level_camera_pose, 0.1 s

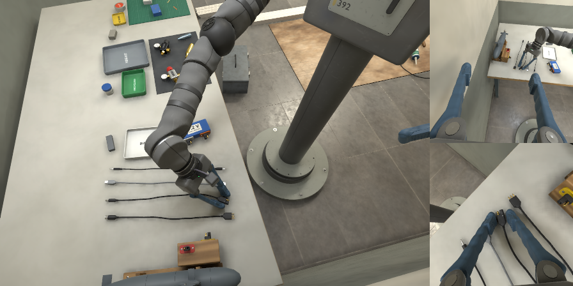R -1 695 195, 51 82 -26, -45 0 -89, 22. L 327 343 134, -81 51 -27, -25 11 96, 124. Camera 713, -3 88 48, 100 3 0
R500674299551582474455500411022 L582586284419551473475511596124

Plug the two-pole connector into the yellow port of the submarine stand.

R501673298551582474455500411022
